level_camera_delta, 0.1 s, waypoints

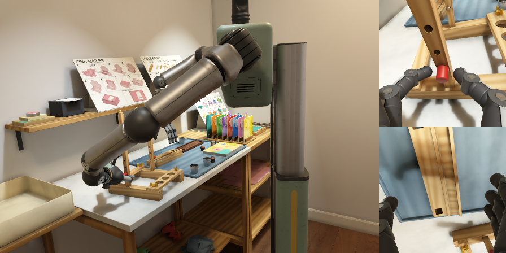R -167 423 1654, 0 100 0, 77 0 -64, 119, tips 0 -71 145, 23 69 147, 0 65 147, -23 66 147. L -303 460 1214, 23 36 90, 89 29 -34, 28, tips 0 24 145, 23 -96 135, 0 -22 146, -23 -101 131. Base. Camera 560, -1 21 98, 100 6 0

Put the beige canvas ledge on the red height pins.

R493548502500491501483t500508500i500487500m500490499r500487499 L499500496500500500501t500500500i500494494m500500500r500499499 B500500500
